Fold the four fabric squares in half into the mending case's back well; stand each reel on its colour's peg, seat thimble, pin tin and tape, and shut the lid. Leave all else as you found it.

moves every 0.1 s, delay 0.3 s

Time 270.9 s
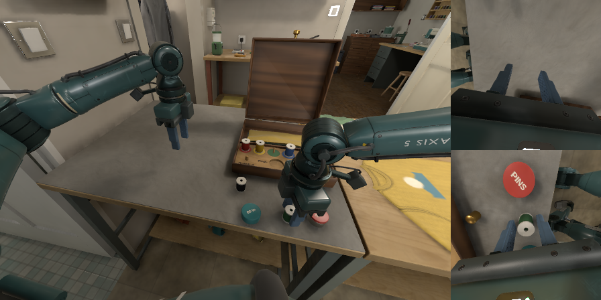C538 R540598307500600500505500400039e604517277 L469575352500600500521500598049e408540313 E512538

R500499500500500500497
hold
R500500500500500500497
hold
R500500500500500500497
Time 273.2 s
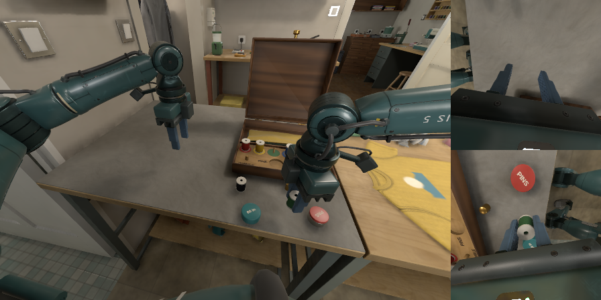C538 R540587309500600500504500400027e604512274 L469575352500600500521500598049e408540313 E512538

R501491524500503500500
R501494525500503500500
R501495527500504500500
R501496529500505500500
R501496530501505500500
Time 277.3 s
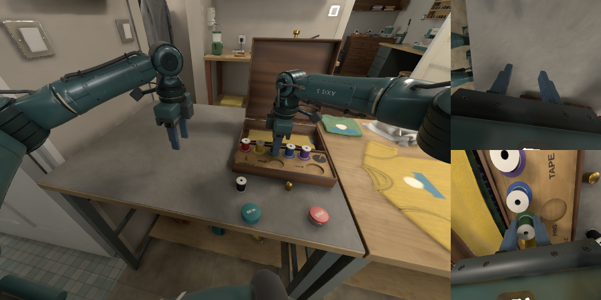C538 R542592362500600500479500402027e576528295 L469575351500600500521500598049e408540313 E512538

hold
hold
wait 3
R500494500
R500487500
R500482500
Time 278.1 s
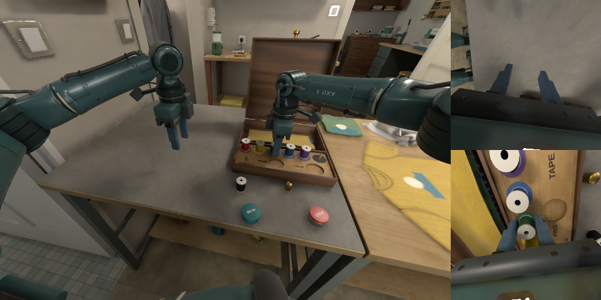C538 R542592362500600500479500402034e576528295 L469575351500600500521500598049e408540313 E512538

R500481499
R497480496
R492480492500499500500
R488485487
R485492484500498500500
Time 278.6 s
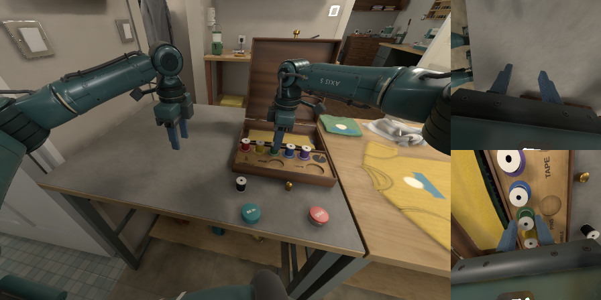C538 R542585361500600500479500402034e576525294 L469575351500600500521500598049e408540313 E512538

R484497482499498500500
R482499480499497500503
R480501479500497500500e502490496
R479501478500497500500e500489496
R479501478500497500500
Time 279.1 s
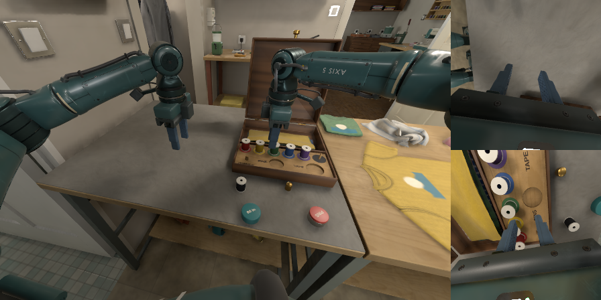C538 R535579354500600500482500402034e578520292 L469575351500600500521500598049e408540313 E512538

R480502478500497500500
R481503479500497500500
R482504480500498500503
R483506482499498500500
R484506483499498500500
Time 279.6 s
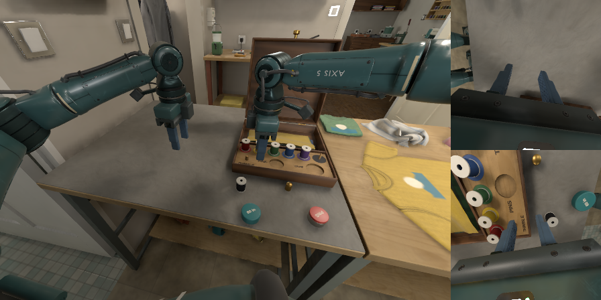C538 R525580343500600500487500401037e578515290 L469575351500600500521500598049e408540313 E512538

R485507485500498500500
R487507486500498500500
R489507488
R491506490500499501500
R494503494
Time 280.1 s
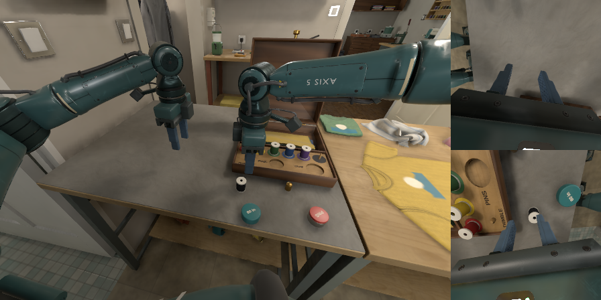C538 R515583333500600500491500400040e576514290 L469575351500600500521500598049e408540313 E512538

R498501498500499500500
hold
hold
R500504501
R500509501
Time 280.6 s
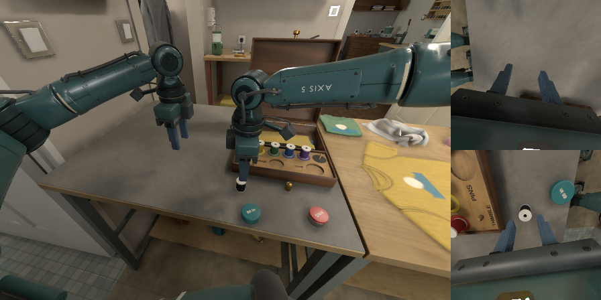C538 R512585330500600500493500400040e575514290 L469575351500600500521500598049e408540313 E512538

R500514501
R501516501
R500517500
R500517500
R500517500
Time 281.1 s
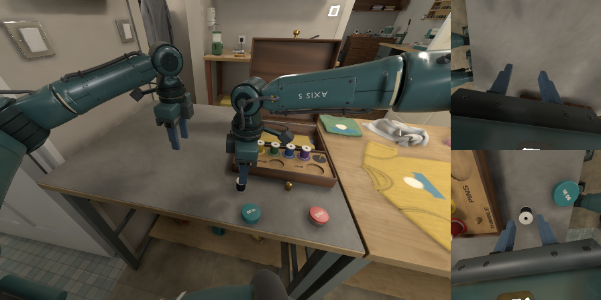C538 R512590330500600500493500400040e575515291 L469575351500600500521500598049e408540313 E512538

R500517500
R500514500
R500511500
R500506500
hold
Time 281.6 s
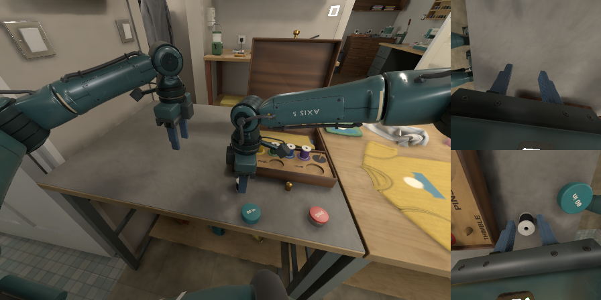C538 R512598330500600500493500400040e574519293 L469575351500600500521500598049e408540313 E512538

hold
R500500500500500500497
hold
hold
R500500500500500500497
hold
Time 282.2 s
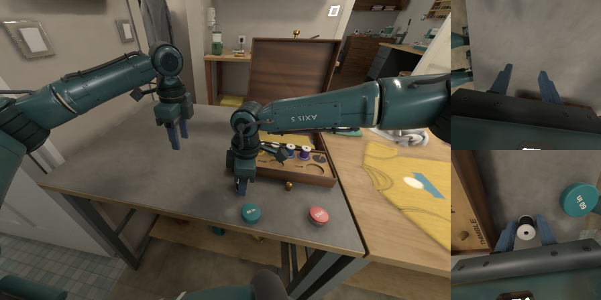C538 R512601330500600500493500400038e574521293 L469575351500600500521500598049e408540313 E512538

R500500500500500500497
hold
R500500500500500500497
hold
R500500500500500500497
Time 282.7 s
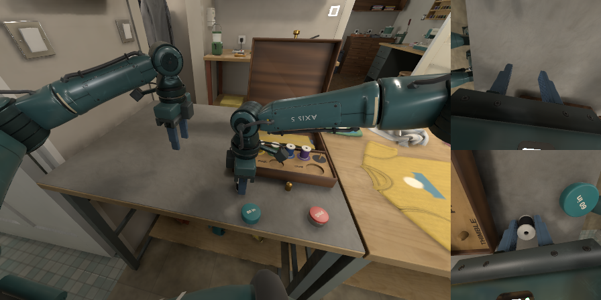C538 R512601330500600500493500400031e574521293 L469575351500600500521500598049e408540313 E512538

hold
R500500500500500500497
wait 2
R500493500
R500486500
R500481500
R500481500
R501481501
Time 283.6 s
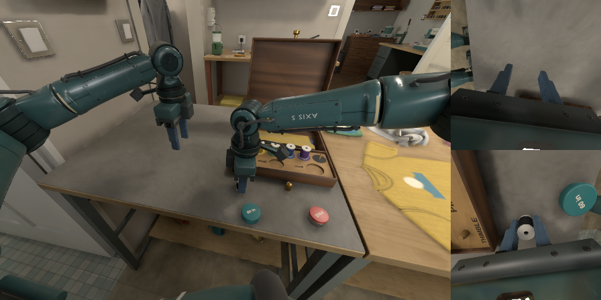C538 R512599330500600500493500400026e574521293 L469575351500600500521500598049e408540313 E512538

R503481501
R508480503500501500500
R514480505
R521481508500501500500
R525484509
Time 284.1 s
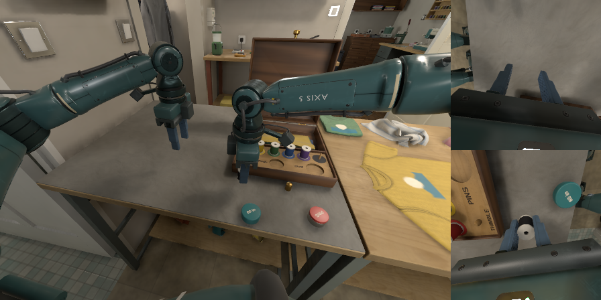C538 R513590330500600500493500400026e575516291 L469575351500600500521500598049e408540313 E512538

R526488510500502500500
R525492509
R527494510500502500500
R528495510500502500500
R530496511500502500500
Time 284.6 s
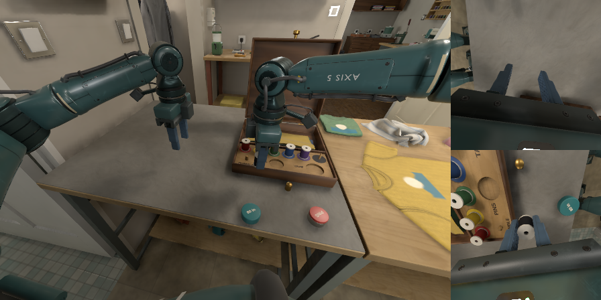C538 R525580335500600500490500400026e582513288 L469575351500600500521500598049e408540313 E512538

R530497511500502499500
R531498512500503499500
R531498512500503500500
R530499511
R530499511500502500500
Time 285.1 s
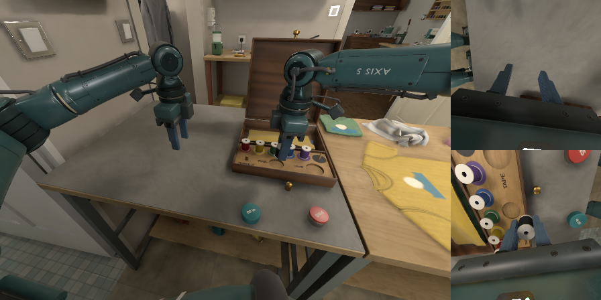C538 R540578340500600500487500401026e590514285 L469575351500600500521500598049e408540313 E512538

R530500511500502500500
R530501511500502500500
R529502511500502500500
R528503511500502499500
R526503510500502499500
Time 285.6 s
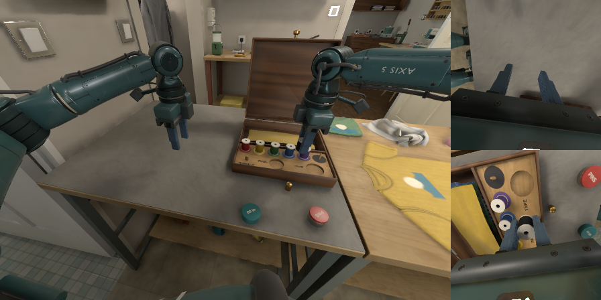C538 R555577346500600500483500401026e596516282 L469575351500600500521500598049e408540313 E512538

R524503509500502500500
R522504508
R519505507
R516508506
R513512505
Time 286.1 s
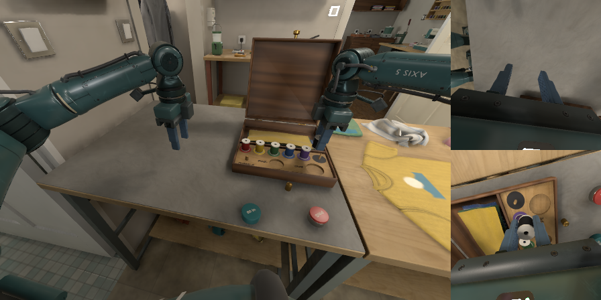C538 R570579352500600499479499402026e599519282 L469575351500600500521500598049e408540313 E512538

R508514503
R502514501
R500508500
R500503500
hold
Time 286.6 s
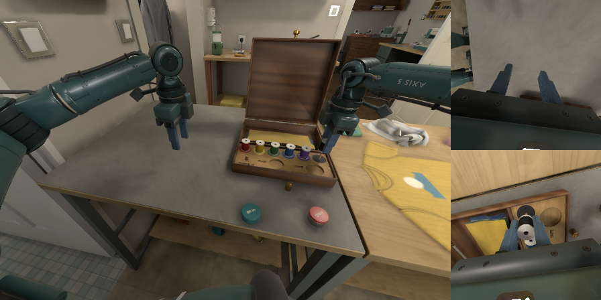C538 R577584354500600500479500402026e600523282 L469575351500600500521500598049e408540313 E512538

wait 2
R500501500
hold
R500502500
R500503500
R500503500
R500504500
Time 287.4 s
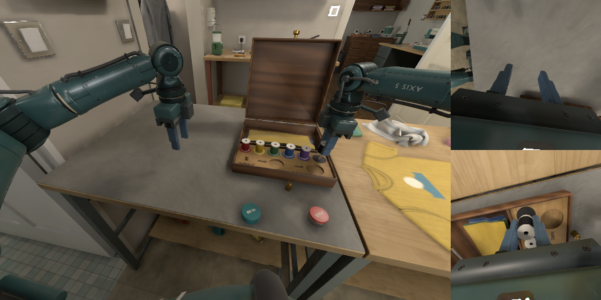C538 R577586354500600500479500402026e600524283 L469575351500600500521500598049e408540313 E512538

R500505500
R500506499
R500506500
R500506500
R500507500
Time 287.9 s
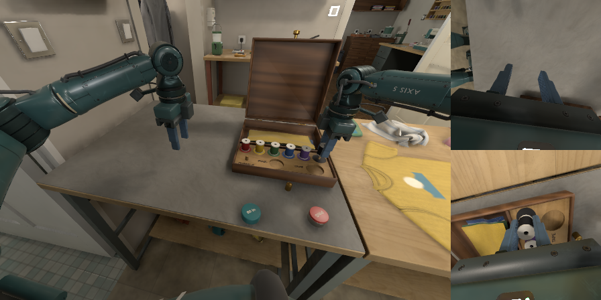C538 R577588354500600500479500402026e601525283 L469575351500600500521500598049e408540313 E512538

R500506500
R500505500
R500503500
hold
hold
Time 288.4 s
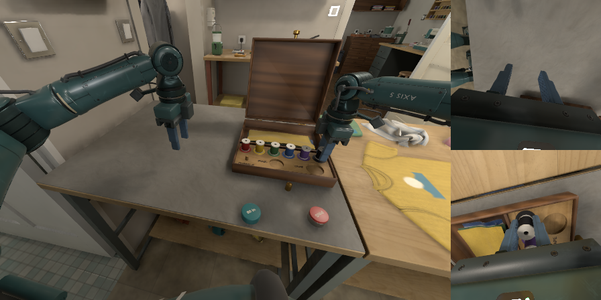C538 R577592354500600500479500402026e601526283 L469575351500600500521500598049e408540313 E512538

hold
R500500500500500500507
hold
hold
hold
